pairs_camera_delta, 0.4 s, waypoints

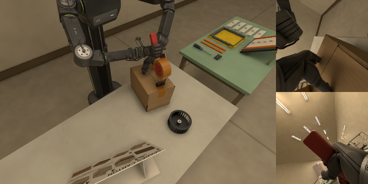R 146 -251 813, 97 -23 -4, 4 34 -94, 0, tips -7 20 100, 16 25 67, 5 25 66, -7 23 66, -16 25 66. L 76 -139 1001, 14 88 46, 90 -31 31, 81, tips 7 6 104, 13 -88 104, 3 -86 105, -10 -87 102, -23 -85 87. Base. Camera 893, 4 -62 -78

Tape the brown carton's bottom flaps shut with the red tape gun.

R: position x=-6 y=-7 z=+12 rotation rx=-0.2 ry=+0.4 rz=-0.4 thumb thumb_x=+1 thumb_y=+4 thumb_z=+0 index index_x=+0 index_y=+0 index_z=-4 middle middle_x=+0 middle_y=+0 middle_z=-5 ring ring_x=+0 ring_y=-1 ring_z=-7 little little_x=+3 little_y=-2 little_z=-7 | L: position x=+1 y=+7 z=+7 rotation rx=+0.8 ry=+0.3 rz=-0.2 grip=-1 thumb thumb_x=+5 thumb_y=+0 thumb_z=+1 index index_x=+4 index_y=+2 index_z=+1 middle middle_x=+1 middle_y=+0 middle_z=+0 little little_x=+0 little_y=-1 little_z=+0 | base forward=+0 left=+0 turn_left=+0.0
